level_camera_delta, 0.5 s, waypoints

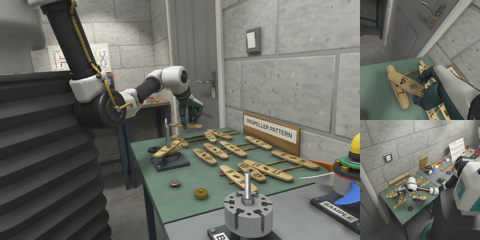R 17 234 930, -6 100 4, 57 0 82, 30, tips 15 25 124, 24 70 126, 6 69 125, -9 41 58, -21 40 53. Base. Camera 322, -2 22 97, 100 7 0

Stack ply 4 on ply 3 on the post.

R482454458500454500485t502518495i499489498m500491497r499501498l500501498 B500500500
